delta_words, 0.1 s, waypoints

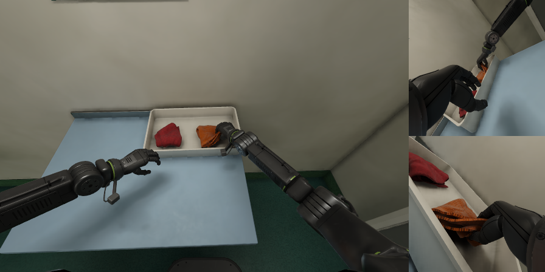R 65 634 508, -19 91 36, -41 -41 81, 7, tips 10 26 105, 18 46 106, 4 47 106, -11 40 103, -24 40 92. L -177 552 300, 32 91 28, -68 42 -60, 31, tips 12 -17 105, 18 -60 105, 4 -61 105, -10 -61 102, -23 -63 91. Base. Head 0 52. Camera 674, 0 78 62, 100 0 0

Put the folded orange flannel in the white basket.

R down 1 near 1 tipaway 0 close 7t504518495i499490496m500494497r501498499l500500500 L right 0t500501500r500500500l500500500 B500500500 E499500
